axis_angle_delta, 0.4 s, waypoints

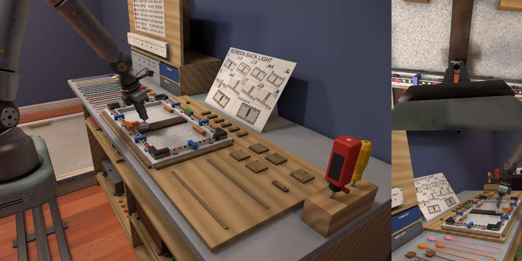R 486 114 80, 30 5 -95, 18 -98 0, 12. Camera 133 -839 502, 47 76 -44, 85 -53 0

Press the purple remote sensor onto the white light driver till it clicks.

position: 0.1 0.0 -0.9; rotation: 0.40 -0.49 -0.77 0.7; gripper: 0.0
